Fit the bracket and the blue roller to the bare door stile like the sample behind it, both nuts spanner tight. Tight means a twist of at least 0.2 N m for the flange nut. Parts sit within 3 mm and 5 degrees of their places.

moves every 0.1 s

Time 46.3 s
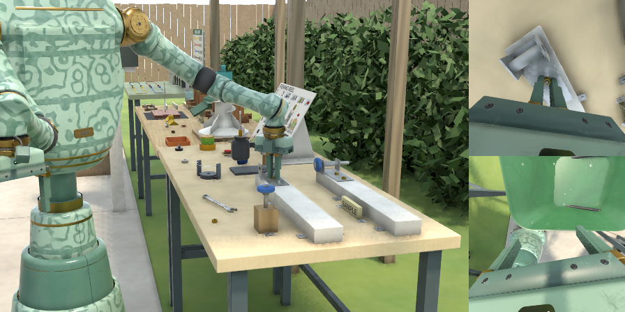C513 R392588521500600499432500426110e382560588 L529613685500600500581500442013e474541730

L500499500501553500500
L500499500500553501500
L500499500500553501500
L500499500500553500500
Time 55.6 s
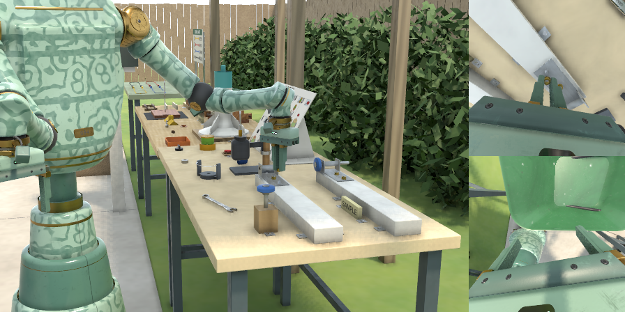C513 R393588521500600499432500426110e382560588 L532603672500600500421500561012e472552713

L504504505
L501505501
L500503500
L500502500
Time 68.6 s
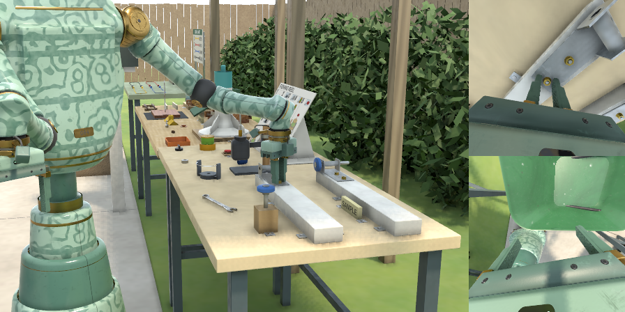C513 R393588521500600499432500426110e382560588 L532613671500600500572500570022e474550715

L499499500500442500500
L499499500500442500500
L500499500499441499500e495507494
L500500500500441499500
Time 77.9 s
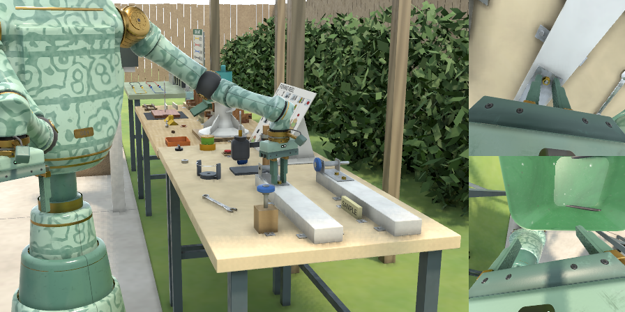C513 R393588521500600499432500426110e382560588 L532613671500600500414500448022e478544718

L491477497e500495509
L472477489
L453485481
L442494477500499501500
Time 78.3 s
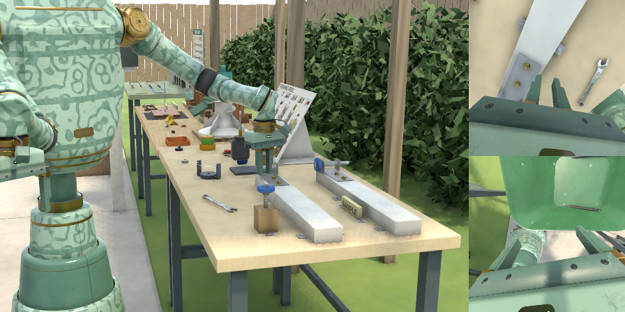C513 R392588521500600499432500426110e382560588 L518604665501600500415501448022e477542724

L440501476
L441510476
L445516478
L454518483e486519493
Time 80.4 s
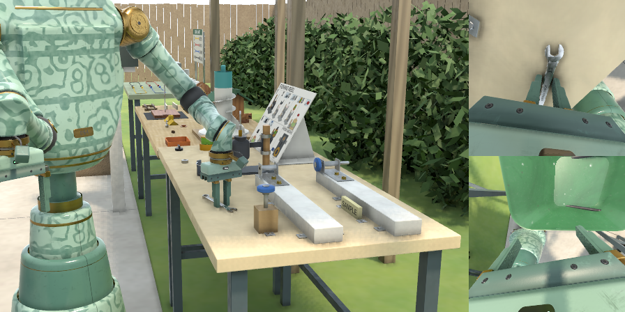C513 R392588521500600499432500426110e382560588 L489624649500600499416500447022e466556718

hold
hold
hold
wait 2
L501492501
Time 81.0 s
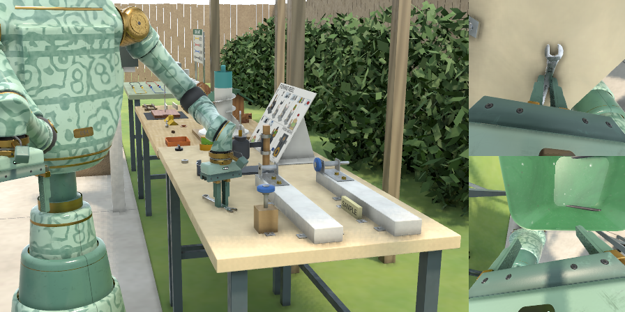C513 R392588521500600499432500426110e382560588 L489624649500600499415499447013e466556717

L503482503500497500500
L511476508500484500500
L518476513500469500500e506491509
L525478518500458500500e505490510
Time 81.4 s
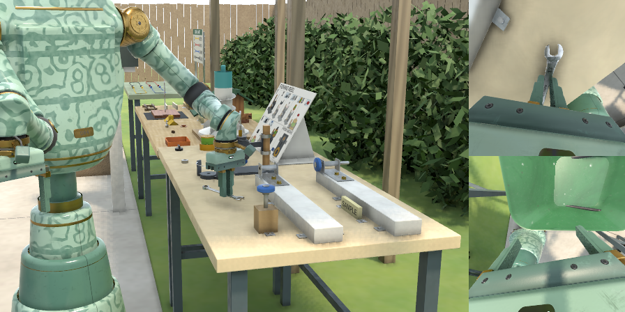C513 R392588521500600499432500426110e382560588 L492617652500600499425500434013e469552721

L530481520500453500500e506489510
L533486522500452500500
L532492522500454499500
L526497518500462499500
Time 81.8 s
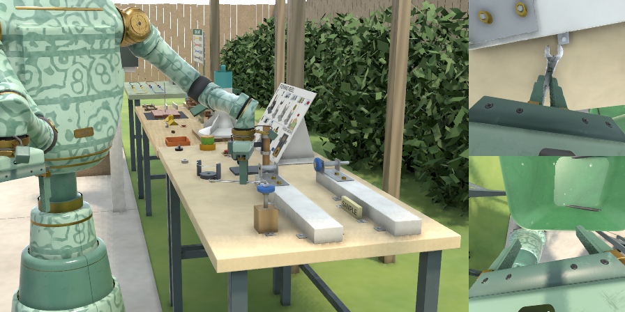C513 R393588521500600499432500426110e382560588 L507610661500600499493499400013e471547725

L519500513500472499500
L511503507500484499500
L506504504
L502504502
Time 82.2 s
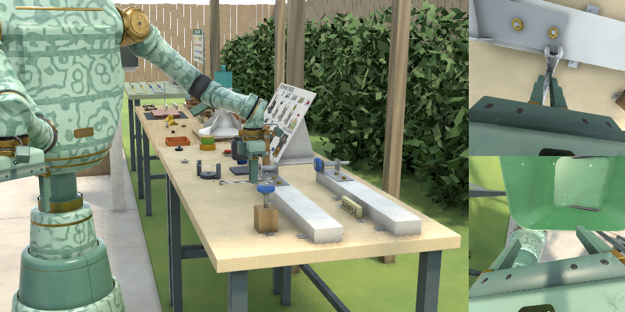C513 R393588521500600499432500426110e382560588 L513611665501600499520499402013e472547726

hold
hold
hold
hold
L502502502500502501500
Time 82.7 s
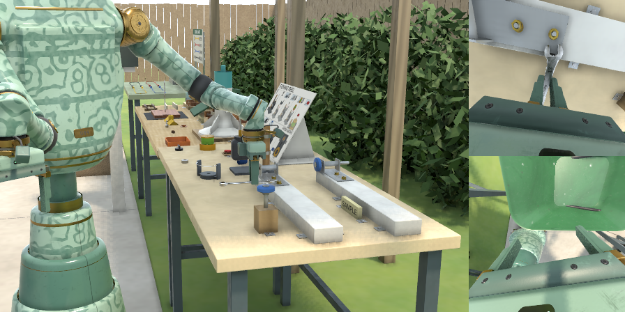C513 R393588521500600499432500426110e382560588 L513611665501600499520499402013e471547725

L505505505500504501500
L506503505
L505500503500501500500
L503499502
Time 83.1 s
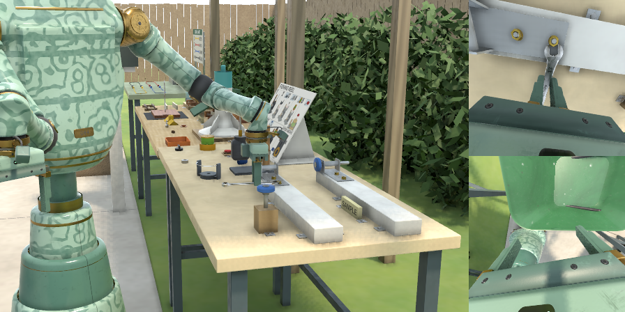C513 R393588521500600499432500426110e382560588 L515613667500600499516499401013e472547725

L501500502
L501500503
L501500503
L503499503
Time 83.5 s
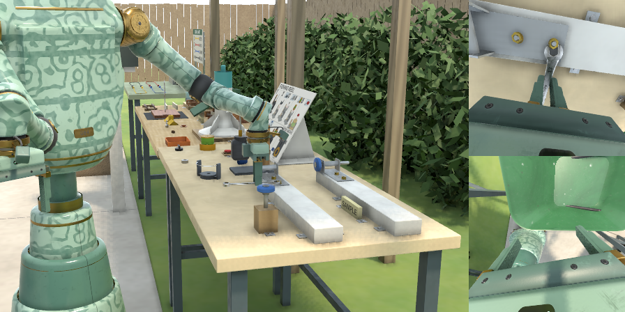C513 R393588521500600500432500426110e382560588 L516613667500600499515499401013e472547725

L505499504501501500500
L505499507501507500500e499501501
L504499510500514499500
L501500510500518500500
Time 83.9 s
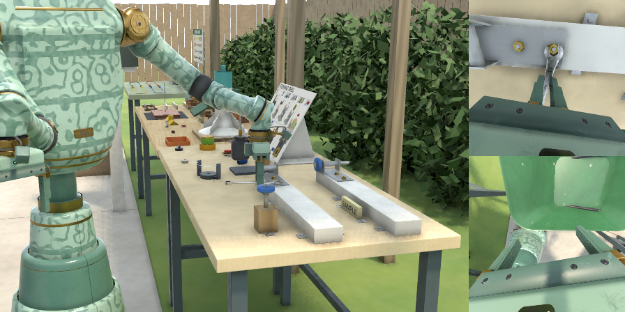C513 R392588521500600499432500426110e382560588 L517613669500600499507499400013e471547726

L500499510501518500500
L501499510501518500500
L501499510500519500500
L502499511500519500500
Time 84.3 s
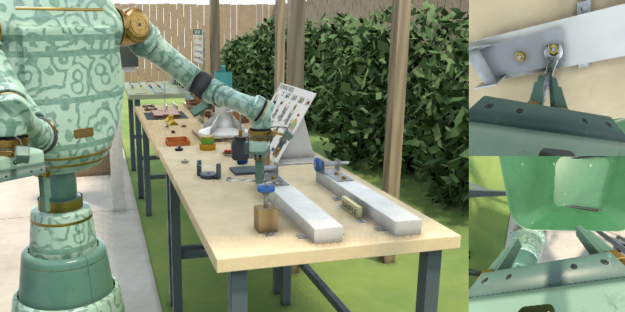C513 R392588521500600499432500426110e382560588 L517613674500600499477499403013e472544729

L503499510501518500500
L502499507501511500500
hold
hold
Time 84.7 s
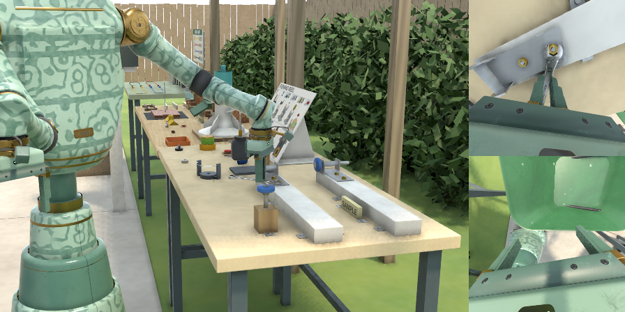C513 R392588521500600500432500426110e382560588 L518613676499600499462499408013e472543731

hold
L497499500501498500500
L493498499500495500500
L488494500500495500500
L486490501500495500500
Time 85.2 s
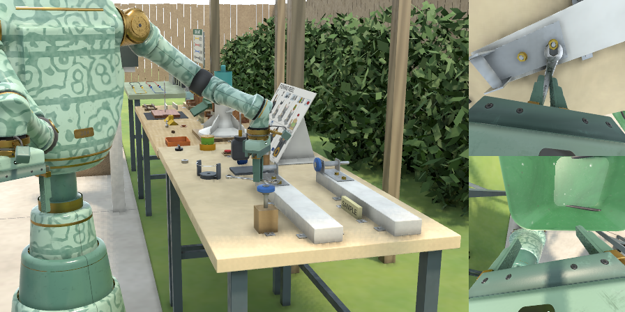C513 R393588521500600499432500426110e382560588 L516612676500600499466499406013e471542732

L487491504500482500500e496495510
L490494505500467499500
L492498504500464499500
L494500503500469500500
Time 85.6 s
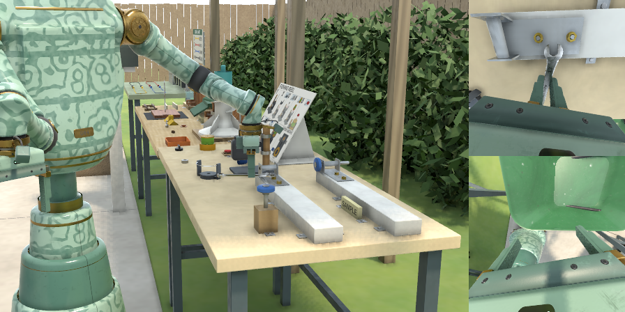C513 R393588521500600499433500426110e382560588 L511609678501600499504499400013e469540736

L495503502500480500500
L497505502500491500500
L498504501
L499502500
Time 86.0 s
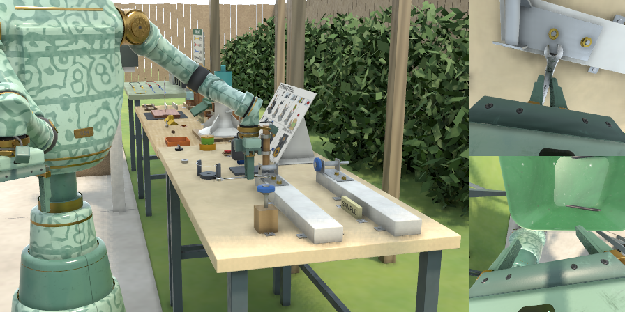C513 R392588521500600499432500426110e382560588 L510611678501600499523499403013e469541737

hold
hold
hold
L504502498500495500500
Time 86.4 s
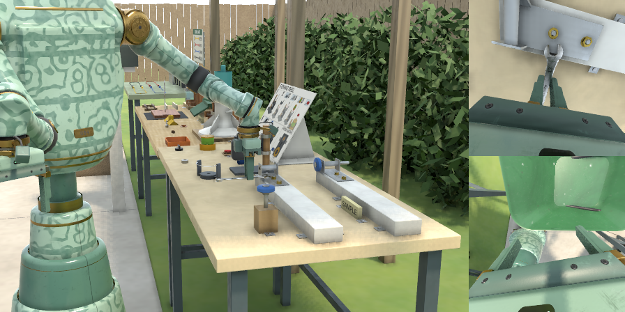C513 R393588521500600499432500426110e382560588 L510612678501600500523499403013e469541737

L508504497500491500500
L509503499
L506501502499498500500
L503499502
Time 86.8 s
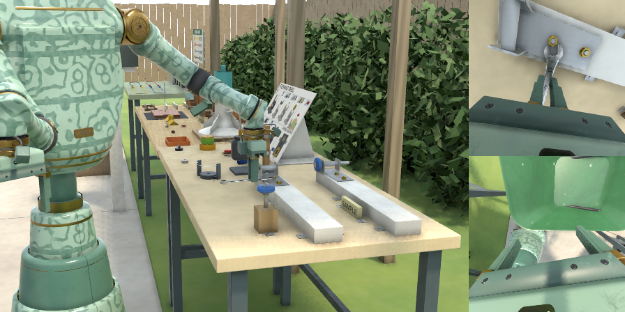C513 R392588521500600499432500426110e382560588 L513613678500600499531499405013e469542735

L501499503
L501499503
L501500503501500500500
L503499503
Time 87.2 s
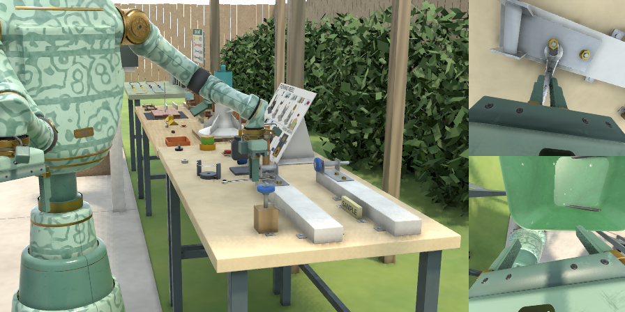C513 R393588521500600500432500426110e382560588 L513613679500600499530499405013e469542735

L504499504500501500500
L503499507500507500500
L501500509500514500500e497498505
L499499510500518500500
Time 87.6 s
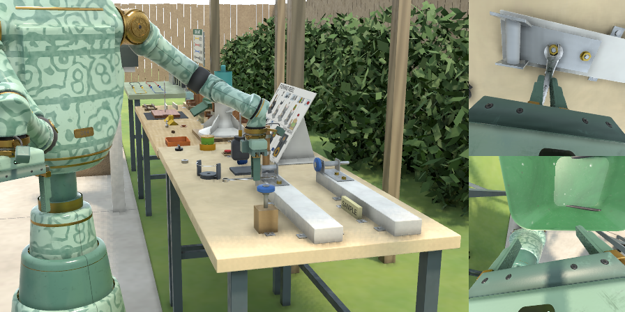C513 R393588521500600499432500426110e382560588 L515613682500600499516498401013e469541736

L498499509501518500500
L498499509501518500500
L499499510501519500500
L500499510500519500500
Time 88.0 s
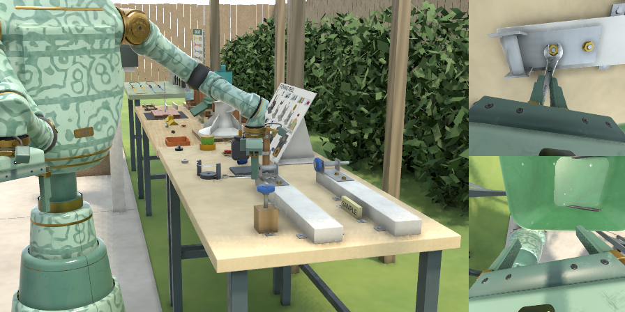C513 R393588521500600499433500426110e382560588 L514613686500600499489499401013e468539739

L500499509500517500500
L500499506500511500500
hold
hold
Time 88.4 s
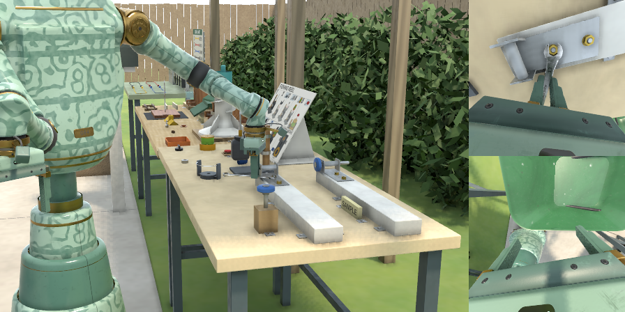C513 R393588521500600499432500426110e382560588 L515613687500600499476499403013e468537741

hold
L500499502501505500500
L500499504501508500500
L501499505500510500500
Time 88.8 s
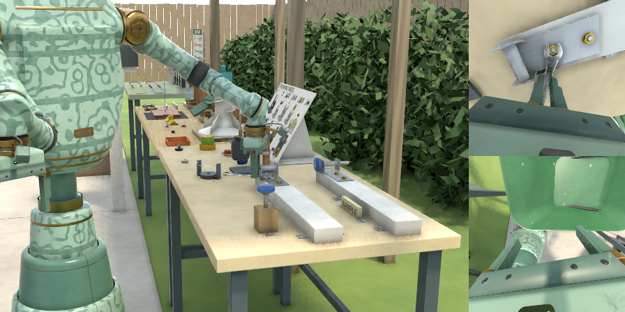C513 R393588521500600499432500426110e382560588 L515613688500600499470499405013e468537741

L501499505500510500500
L501499504501507500500
hold
hold
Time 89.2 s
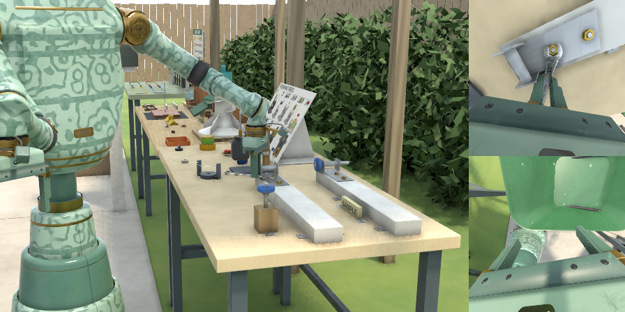C513 R392588521500600499432500426110e382560588 L515613689500600499463499407013e469536741

L496499500500498500500
L492498498500495500500e496501503
L488493498500495500500
L485489495500500500500
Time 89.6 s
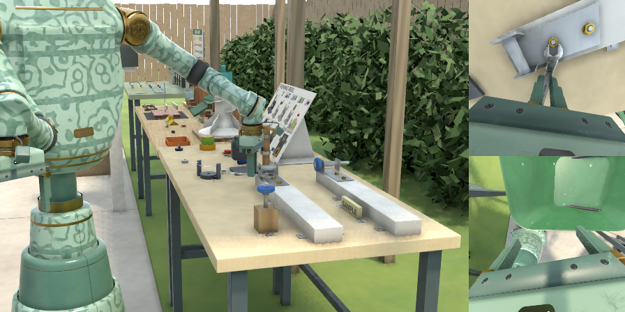C513 R393588521500600499433500426110e382560588 L511611689500600499468500405013e467535743

L480490479500510500500
L475495460500519501500
L472500449500524501500
L471506445500526500500e500532467
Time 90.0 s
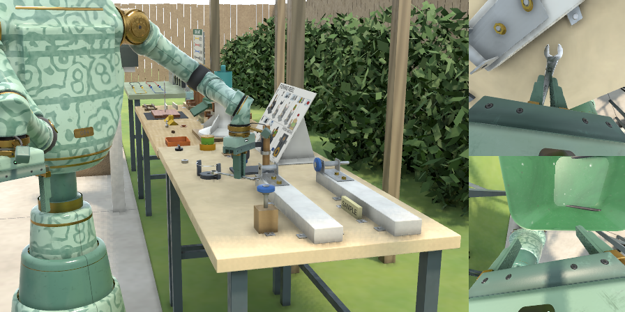C513 R393588521500600499432500426110e382560588 L501610672500600500442500418013e469539738

L471513445500527500500e497536462
L473518448500526500500e495533460
L478522459499521500500e493527466
L485524471499514500500
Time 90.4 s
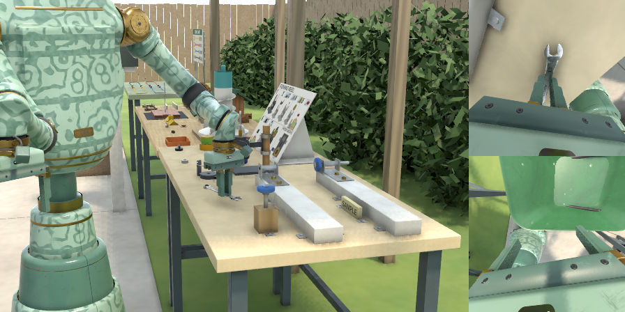C513 R393588521500600499433500426110e382560588 L490618652500600500418500443013e467553721

L491521486500507500500
L497514496
L500507500
L500503501
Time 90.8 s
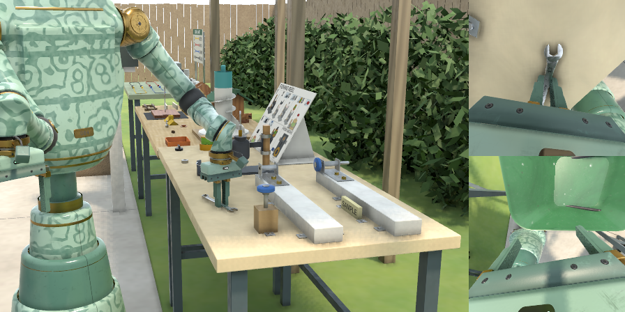C513 R393588521500600499432500426110e382560588 L489624649500600500416500446013e465557717

hold
hold
L500500501499500500510
L500500501500500500509
L500500500500500500500
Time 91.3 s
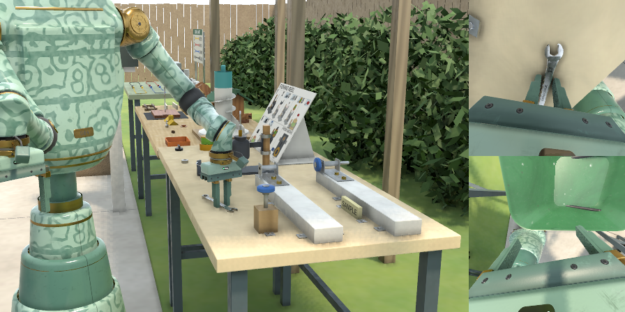C513 R392588521500600499432500426110e382560588 L489624649500600499416500446023e465557717

hold
hold
hold
L501487499500500500515
L503475497501496500526
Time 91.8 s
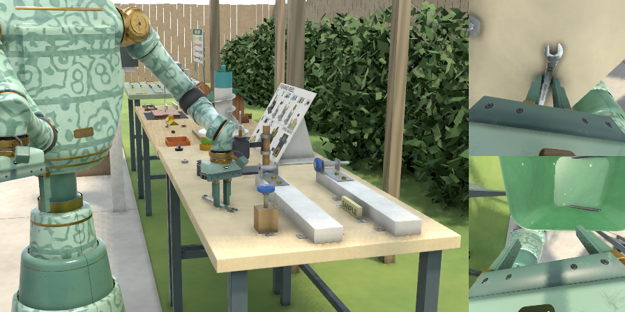C513 R392588521500600499432500426110e382560588 L489623649500600500416499446022e466556718

L510467489505479504500
L516464481508461508511
L521461474509452511500
L522462471508450513500
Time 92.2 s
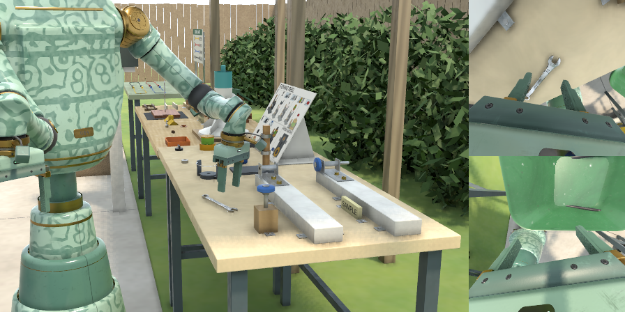C513 R392588521500600499432500426110e382560588 L495607642488599506450499413059e475552706

L521465470505450514500
L522468469502451515503
L525472464498451515500
L530476459496450514500
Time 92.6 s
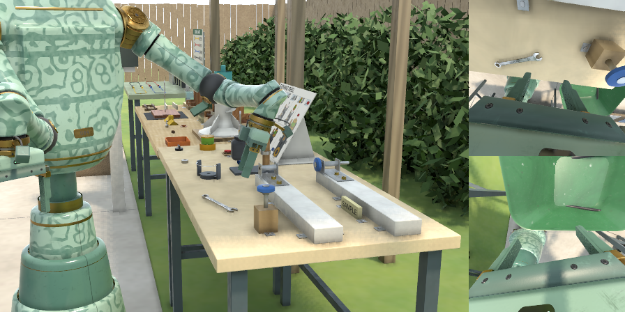C513 R393588521500600499432500426110e382560588 L505593628465593492521500402062e484543692

L533483456493451512500
L533489456492453511500
L528495463492461508500
L521499472493471504500
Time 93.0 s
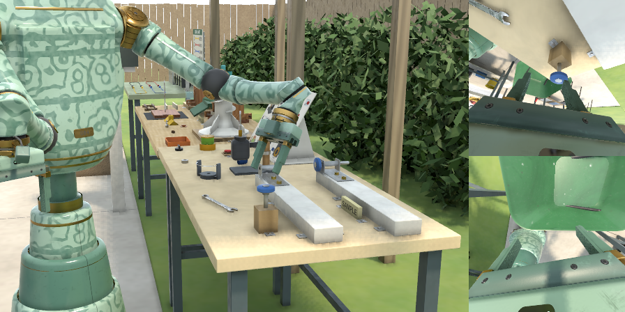C513 R393588521500600499432500426110e382560588 L519587610464584459577501436062e485539682

L511505483496484501500
L502508491
L498506496
L499503499
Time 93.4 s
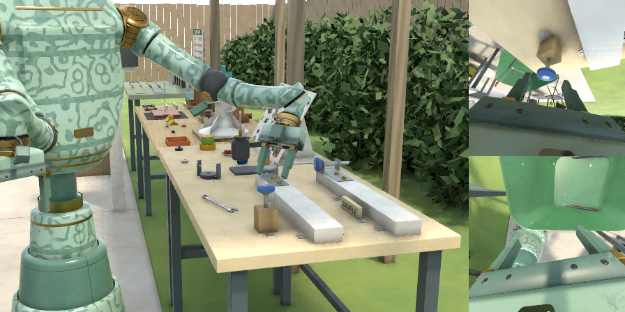C513 R393588521500600499432500426110e382560588 L521589604469582452585501447062e484540680

hold
hold
hold
hold
L496505495
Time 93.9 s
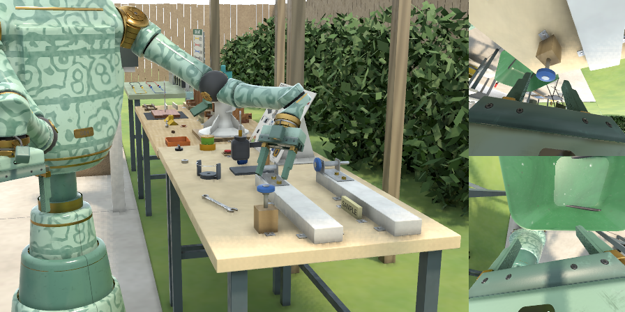C513 R393588521500600499432500426110e382560588 L521590604470582452585500447062e484540680

L492510489499500500500
L490514487
L491516488
L494515490
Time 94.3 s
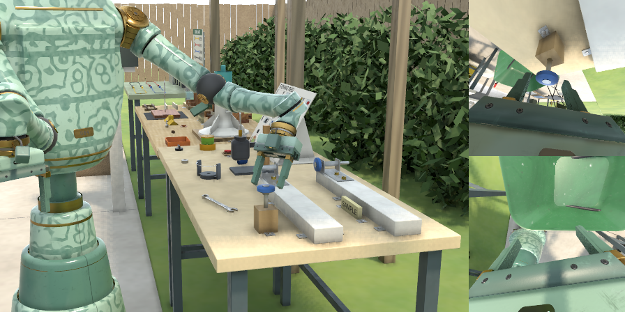C513 R392588521500600499432500426110e382560588 L518595600469582451585500447062e482542676

L495512492
L497507496
L498503499
L500500500
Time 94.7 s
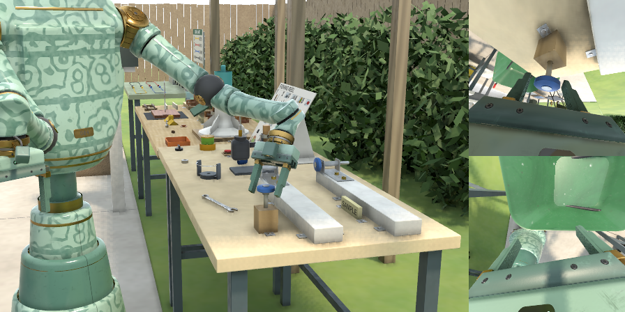C513 R393588521500600499432500426110e382560588 L516599597470582451585500447062e481543674

hold
hold
L500500500500500500460
L500500501500500500460
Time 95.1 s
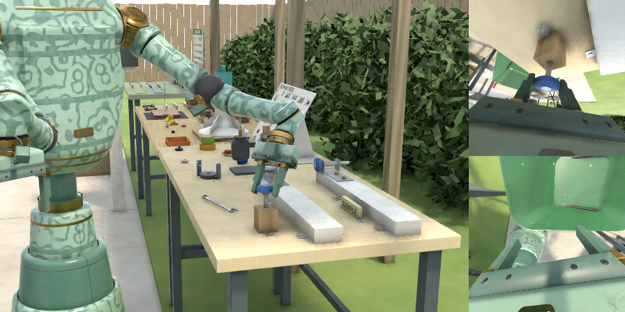C513 R393588521500600499432500426110e382560588 L516599597470582451585500447047e481543673

L499499501500500500460
L499499501500500500490
L500499500500500500490
L500499500500500500490
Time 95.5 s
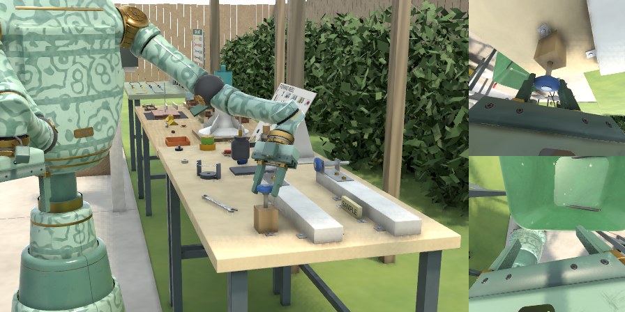C513 R392588521500600499432500426110e382560588 L516599597470582451585500447045e481543674

hold
hold
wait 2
L500493500
L500485500
